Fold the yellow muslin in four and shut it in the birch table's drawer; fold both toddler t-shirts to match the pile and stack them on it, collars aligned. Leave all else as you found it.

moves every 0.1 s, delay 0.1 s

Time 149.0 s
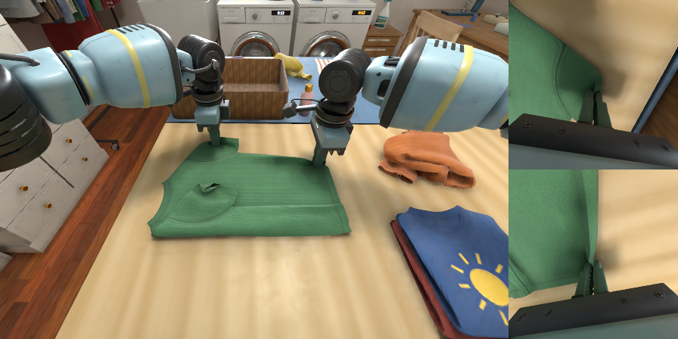C548 R538590341500600500501500600004e596529291 L474589360501600500501500600004e425528300

R501496498 L500490494
R501493497 L499483492
R501491496501500500500 L500480490
R500492496502500500500e504492497 L500481489501499500500
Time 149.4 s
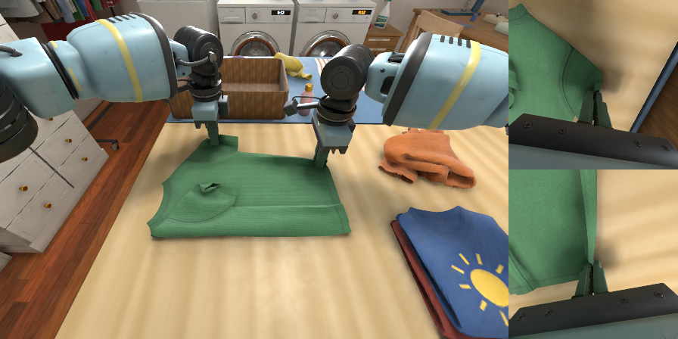C548 R538587339500600500501500600004e597528290 L474582356500600500501500600004e422524299

R500493497503500500500 L500483488503499500500
R500494496505500500500 L500483488506500500500
R500494496508500500500 L500484487508500500500e484483493
R500495496509500500500 L501486486508500500500e484482491
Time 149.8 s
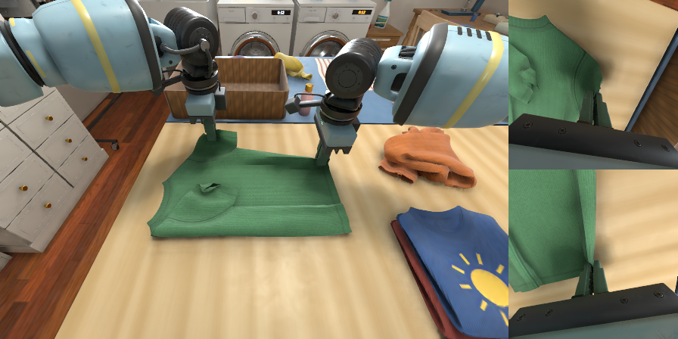C548 R538584338500600506501494600004e599525289 L474576352500600507501493600004e417519297

R500495496508500500500 L500488486508500500500
R500496495507500500500 L500490486507500500500
R500497495507500500500 L500492485507500500500
R500498495507500501500 L500493484507500500500
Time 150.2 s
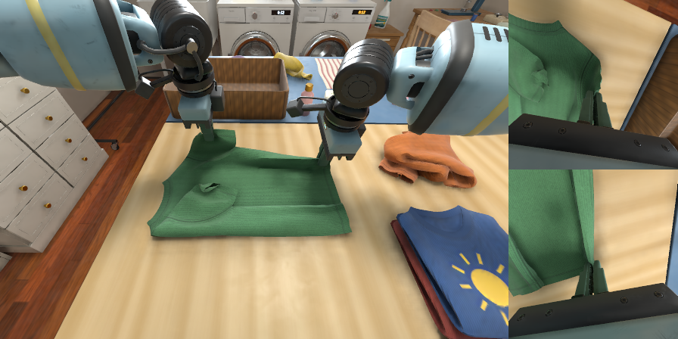C548 R538582335500598519501481598004e604523285 L474571345500598520501480598004e409512293

R500497494507500500500 L500494483506500500500
R500498494507500500500 L500496483506500500500
R500499494507500500500 L500497483507500500500
R500500494508500500500 L500500482507501500500
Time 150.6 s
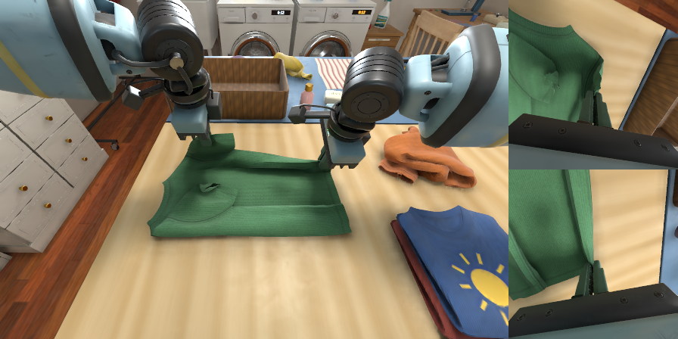C548 R538581333500595530501470595004e607523283 L474569337500595530501470595004e404509290

R500500494508500500500e504496496 L500503481507500500500
R500502494508500500500 L500507480508500500500
R500503494508500500500 L500510480508500500500
R500504494507500500500 L500512481507500500500
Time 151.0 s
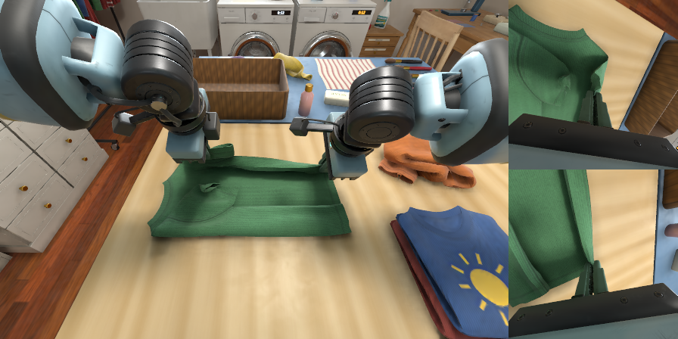C548 R538582331500591541501459591004e610522282 L474571329500591541501459591004e400508288

R500503494507500500500 L500512482507500500500
R500504494507500500500 L500513482507500500500
R500504494508500500500 L500513482507500500500e502501501
R500504494508500500500 L500514483507500500500e503501502
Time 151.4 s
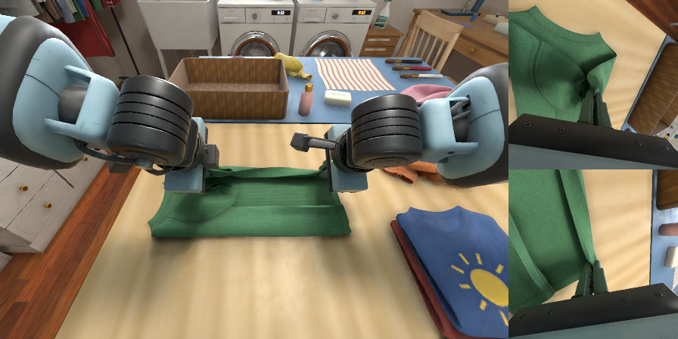C548 R538584328500587550501450587004e611523281 L473576322500587550501450587004e399508288

R500504494507500500500 L500514484507500500500e504504504
R500504495506500500500 L500513486506500500500e505503504
R499503496504500500500 L500510489504500500500e505504504
R500502498502500500500 L500505494502500500500
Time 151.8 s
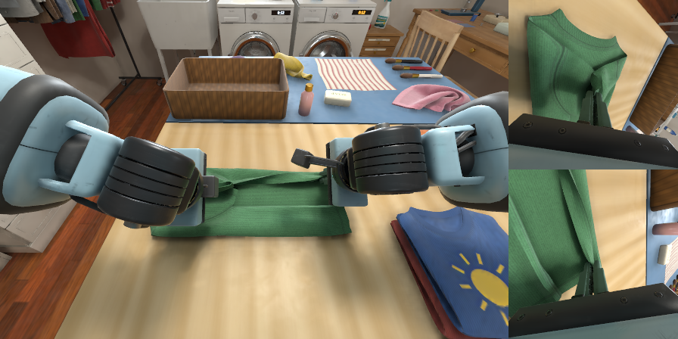C548 R538585326501581558501442581004e612525280 L473582315501581558501442581004e401510289

L500501498501500500500
hold
hold
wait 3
R500500499 L500501498
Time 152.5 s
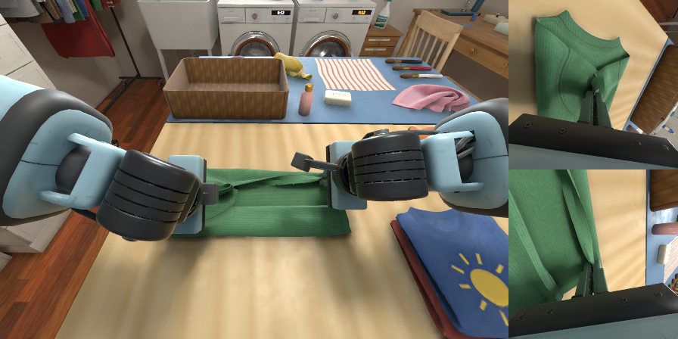C548 R538586326501581559501441581004e612525280 L473582315501581559501441581004e402510289

L500502496
R500500498 L500502495
R500501498500500500510 L500501495500500500510
R500501499498500500505 L500501497497500500505
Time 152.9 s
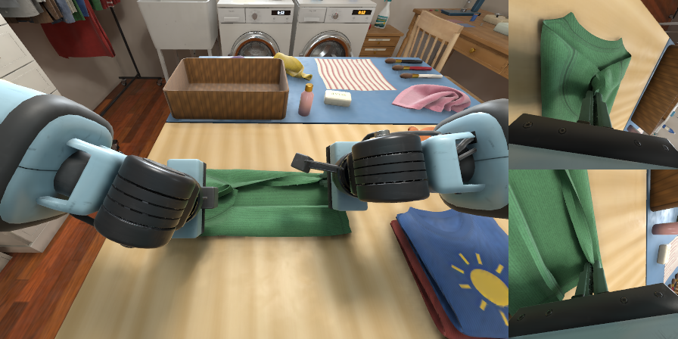C548 R538586325501581559501441581004e612525280 L473583313501581559501441581004e402511290

R500500500494500500508 L500500499494500500512
R500499499491500500500 L500500499492500500500
R500500497489500500500 L500500498489500500500
R500501493488500500500e497493500 L500501493487500500500
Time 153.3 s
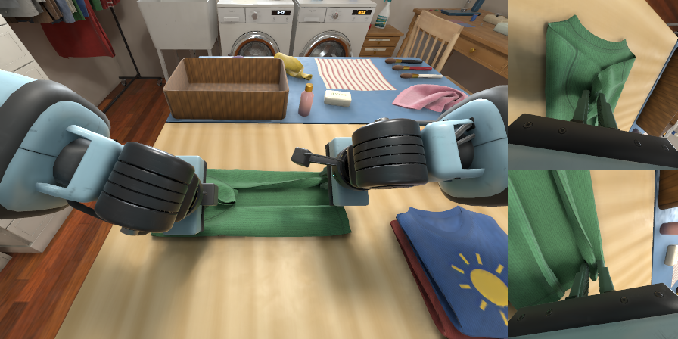C548 R538586324500587549501451587016e612524280 L473583312501587549501451587016e400510289

R500502489486500500500 L500501488486500500503
R500502483485500500500 L500502482486500500500
R500502479484500500504 L500502479485500500500
R500501482486500500500 L500501481485500500500
